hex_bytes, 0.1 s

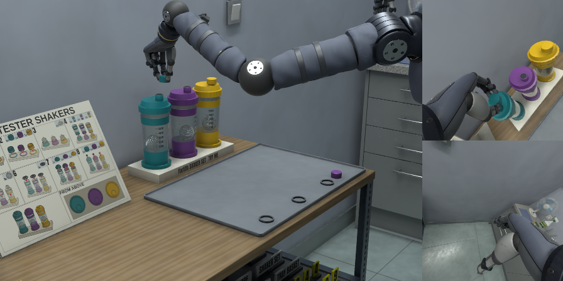R 568 289 2206, 0 100 0, -22 0 98, 96, tips 15 -12 123, 21 106 124, 4 106 125, -13 107 122, -28 104 102. L -136 434 1916, 1 100 0, 54 0 -84, 22, tips 15 -28 124, 25 -65 125, 5 -65 125, -10 -43 56, -22 -42 51. Base. Camera 738, 0 31 95, 100 0 0

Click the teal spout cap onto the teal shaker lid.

8008008008008008000008008008008008008008008008008008008008008008007B58047FE8037FD7E4ECD800800800800800800800800800800800800800800800800800800
